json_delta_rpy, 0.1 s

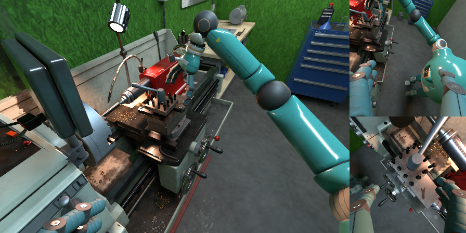R 612 -393 1184, 30 22 -93, 80 -59 12, 120, tips 0 -70 146, 12 67 147, -12 68 147. L 394 77 1325, -17 -75 -64, -98 4 22, 126, tips 0 75 145, 12 -74 147, -12 -74 147. Camera 340 88 1522, 39 -65 -65, -87 -49 -3

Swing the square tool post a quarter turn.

{"right": {"position": {"x": -10.8, "y": -7.4, "z": -11.5}, "rotation": {"roll": -1.0, "pitch": -0.5, "yaw": 3.7}}}
